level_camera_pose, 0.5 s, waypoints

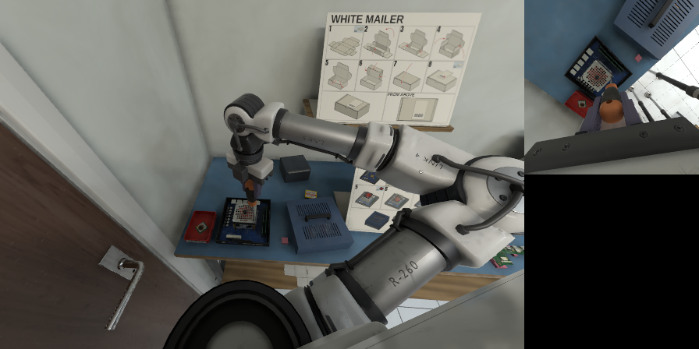R -30 381 320, 1 100 0, 80 -1 -59, 31. Base. Head -16 45. Camera 620, 0 71 71, 100 0 0
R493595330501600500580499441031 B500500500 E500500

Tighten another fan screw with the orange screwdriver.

R493596329501600501496501400021
